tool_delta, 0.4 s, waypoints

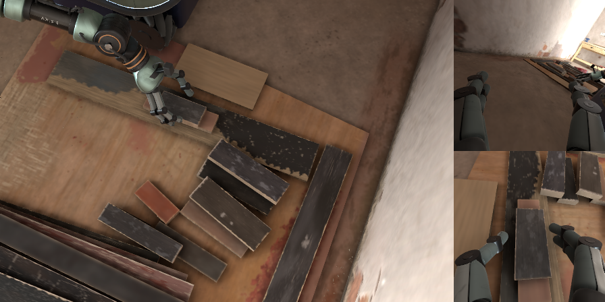R -77 1027 483, 59 73 -35, -38 -14 -92, 71, tips 0 -44 146, 12 40 147, -12 48 147. L 237 958 1007, 22 7 -97, -92 -32 -23, 126, tips 0 75 145, 12 -74 147, -12 -74 147. Camera 1085, 3 94 33, 100 -3 0

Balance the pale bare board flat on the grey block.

R504501496500500500503t500498500i500506500m500498500 L506502499500500500500
